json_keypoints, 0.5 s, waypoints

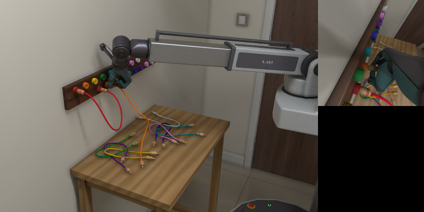R 786 360 266, 46 25 -85, -11 -94 -33, 0, tips 12 39 103, 19 60 102, 7 32 69, -8 29 64, -17 31 56. Base. Camera 68 1472 784, 37 -83 -42, -91 -41 1
{"arm": {"points": [730.7, 330.9, 368.4, 787.4, 369.8, 269.6, 785.1, 351.0, 263.0], "thumb": [11.5, 38.7, 102.9], "index": [19.0, 60.4, 102.0], "middle": [7.1, 32.4, 69.4], "ring": [-7.6, 29.1, 63.9], "little": [-17.2, 30.9, 56.3]}, "base": [0.0, 0.0, 0.000]}

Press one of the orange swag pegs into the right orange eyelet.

{"arm": {"points": [743.1, 332.0, 368.0, 799.7, 371.3, 269.2, 797.5, 352.3, 262.5], "thumb": [22.2, 66.5, 78.4], "index": [26.2, 32.7, 77.9], "middle": [7.1, 32.5, 69.4], "ring": [-7.7, 29.3, 63.0], "little": [-16.7, 30.9, 57.0]}, "base": [0.1, 0.0, 0.000]}
